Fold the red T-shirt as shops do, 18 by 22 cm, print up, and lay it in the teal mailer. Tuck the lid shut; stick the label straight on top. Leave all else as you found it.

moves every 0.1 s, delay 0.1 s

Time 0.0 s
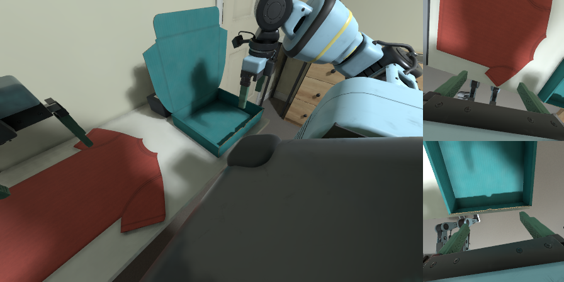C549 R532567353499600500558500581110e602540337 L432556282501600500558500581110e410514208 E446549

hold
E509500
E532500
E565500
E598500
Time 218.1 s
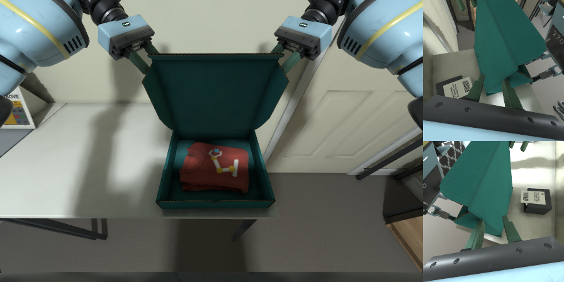C549 R535542341436571470454495589039e595532290 L470544340564571472456504410039e406531289 E500549

R495504483508499505500 L505505483508501495500
R495506481509499505500 L505506481509501495500
R495507480509499505500 L504508480509502495500
R495509479510498506500e526512483 L504509479510502495500e474510485
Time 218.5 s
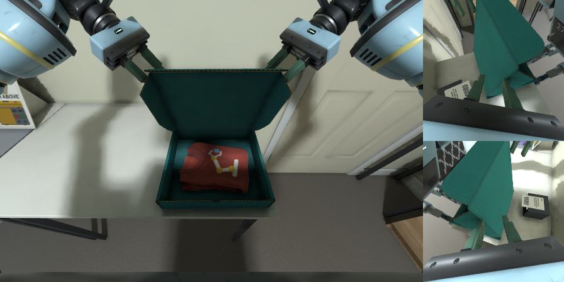C549 R535544334432570477453482586039e606537285 L470545333568570479454517413039e395536284 E500549

R495510479510497506500 L504511479510503495500
R496512479510497505500 L504512480510503495500
R496513480510497505500 L504513481511503495500
R496514481510497505500 L503515481511503495500
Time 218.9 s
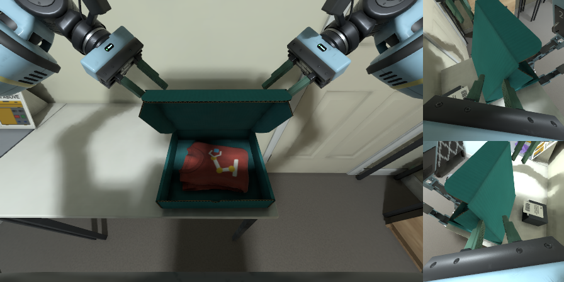C549 R534547324428568484451466580039e617543278 L471548323572568486452533419039e385540277 E500549

R496514482511497505500 L504515481510503495500
R496515482511497504500 L504516482510504496500
R496517483510496504500 L504517483510504496500
R496522482510495504500 L504522483510505497500
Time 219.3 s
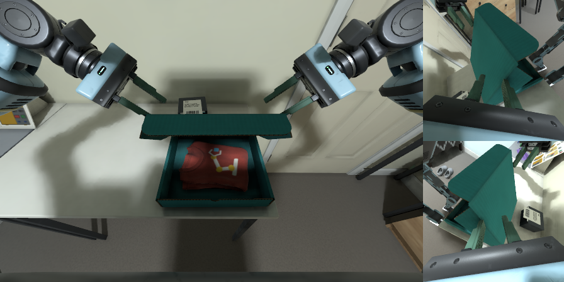C549 R534551317424565491450451571037e624548271 L471553316576565492451549428037e377546270 E500549

R495527481510495503503e514511482 L505528482510505498504e488511484
R493532482509495501500 L507533482509505499500
R491534483509495501500 L509531483509505498500
R495519488510496502500 L505520487510505498500
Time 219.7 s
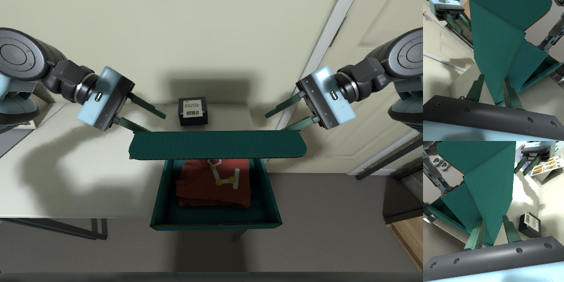C549 R534559309422562494448439560039e630552263 L471560308578562496449560439039e372550263 E500549

R494523486509496502500 L506524486509505499500
R494526488507496501500 L506527488507504500500
R493528489506496500500 L506528489505504500500
R493528490505496499500 L508525490505504500500
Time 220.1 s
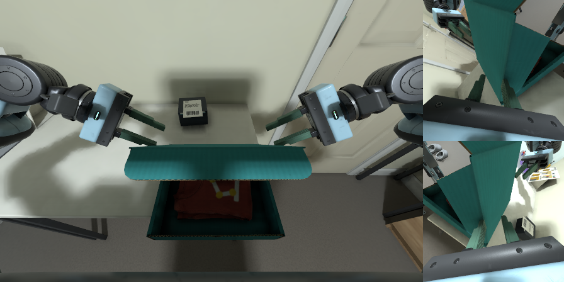C549 R535562306419559500449429548035e634554258 L470564305580560501448570451038e368553258 E500549

R497512495506498501500 L503511495506502499500
R496512494504498500500 L503513496504502500500
R496512495502498500500 L503515496502502500500
R496512497501498500500 L503515497501502500500
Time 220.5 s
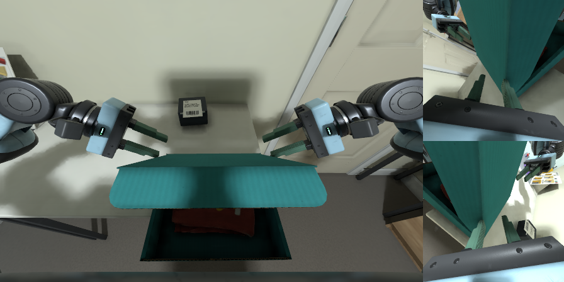C549 R534568303419559501446426541037e635556255 L471569302581559502447574458037e367555256 E500549

L503515497501501501500
R495509496
hold
L504513497
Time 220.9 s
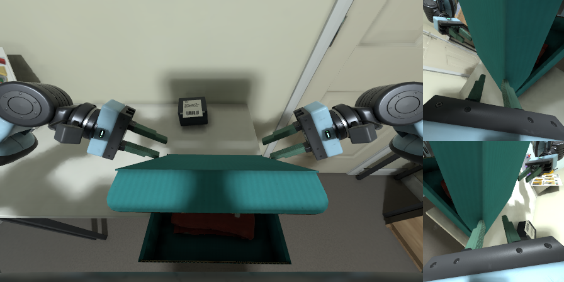C549 R534570302419559500446426539038e635557254 L471570302581558502447575460036e367555255 E500549

hold
hold
R496504499500500501500
L503511497
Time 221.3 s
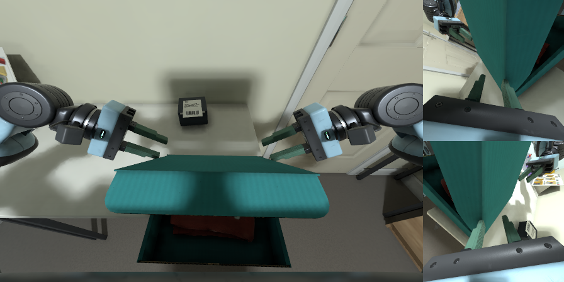C549 R534571302419559500445426539038e635557254 L471570302581558502447575460036e367556255 E500549

R496503499 L503510497
R496502499 L502509497
R497501499 L502508498
R497500500 L501506498
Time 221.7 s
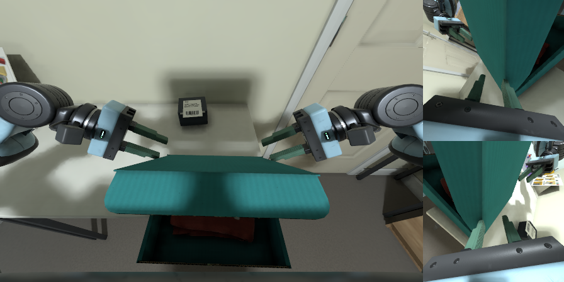C549 R534571302419559500446426539039e635557254 L471570302581558502447575460036e367555255 E500549

R498499501 L501505499
R499499502 L501503501
R500498503 L500500502
R501497504 L500498503
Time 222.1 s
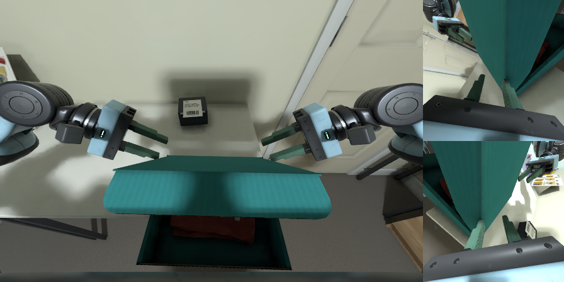C549 R534570302419559500446426539039e635557254 L472570302581559502447574460038e367555255 E500549

R501496504 L500496504
R501497504 L499495505
R500497505 L499496505
R500497505 L499497505
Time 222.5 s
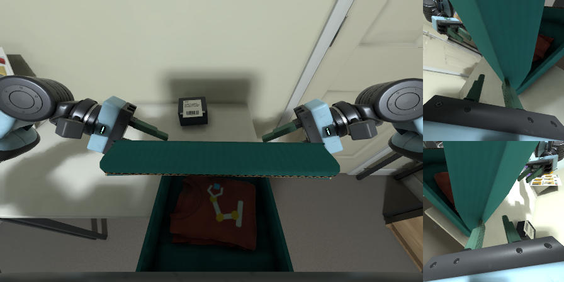C549 R534569304419559500446425539038e635557255 L471568303581559501446574460039e368555256 E500549

R500497506 L500497506e501496503
R500497507 L500497507
R500497507 L500497507
R500497507 L500497507
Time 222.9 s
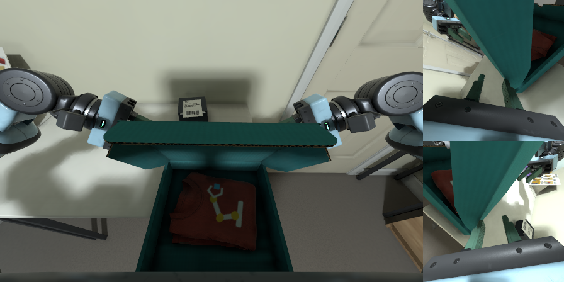C549 R534567306419558500446425539039e633557257 L471567306581559502446574460039e369554258 E500549

R500497507 L500497507
R500497507e498497504 L500497507
R500498508e497497505 L500498508
R500498509e497499505 L500498508
